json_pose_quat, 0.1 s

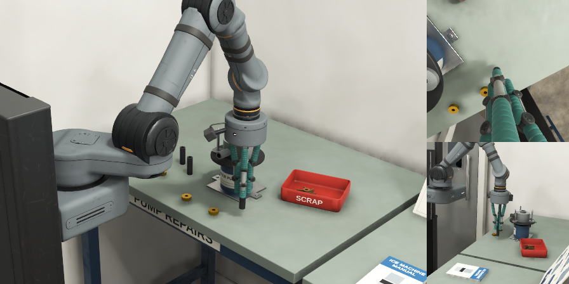R 483 -101 76, 0 0 -100, 20 -98 0, 15. Base. Camera -686 -1116 912, 66 63 -42, 70 -72 2
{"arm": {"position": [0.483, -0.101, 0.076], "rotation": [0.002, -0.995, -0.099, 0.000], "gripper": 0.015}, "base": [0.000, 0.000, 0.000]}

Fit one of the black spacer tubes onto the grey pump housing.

{"arm": {"position": [0.493, -0.091, 0.125], "rotation": [0.002, -0.991, -0.133, 0.004], "gripper": 0.012}}
